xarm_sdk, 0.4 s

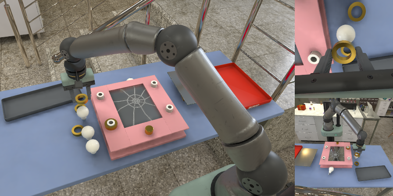R 583 344 974, 0 -1 -100, 3 100 -1, 47. Base. Camera -72 414 1626, 62 -34 -71, -41 -91 8
arm.set_servo_cartesian([583.3, 344.4, 973.6, -179.5, 0.0, 178.6])
arm.set_gripper_position(365)
base.move(0.0, 0.0, 0.0)

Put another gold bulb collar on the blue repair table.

arm.set_servo_cartesian([559.3, 423.1, 953.8, -179.7, 0.0, 178.6])
arm.set_gripper_position(288)
base.move(0.0, -0.3, 0.0)
